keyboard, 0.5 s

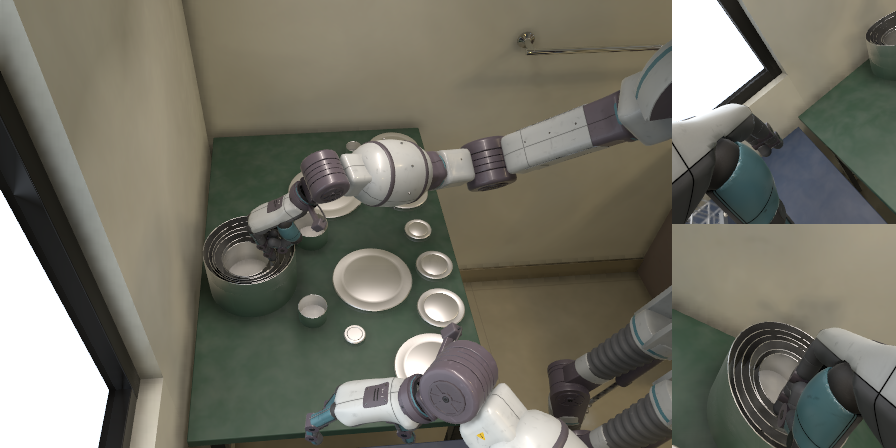R -137 1031 890, -1 100 0, -100 -1 10, 0, tips 29 55 100, 26 59 154, 8 54 93. L 46 928 428, -1 100 1, 100 1 -10, 119, tips 21 14 152, 30 -130 154, 5 -130 155. Base. Camera 1141, 0 72 69, 100 0 0

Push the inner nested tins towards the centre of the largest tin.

R> d7 s2
